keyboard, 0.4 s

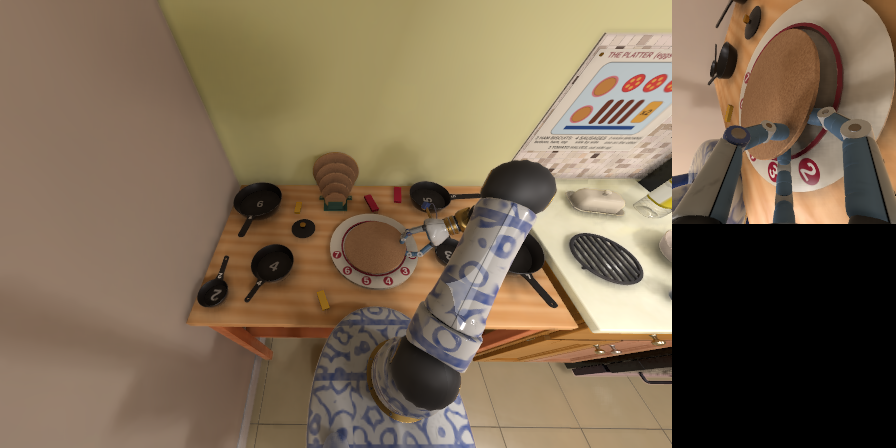R 229 648 433, -82 57 1, 57 82 0, 30, tips 0 -2 139, 29 17 147, -29 17 147. Base. Head 0 52. Camera 703, 0 78 62, 100 0 0

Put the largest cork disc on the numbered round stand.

> z17 thumb 0 -11 -1 index 13 18 3 middle -14 17 3
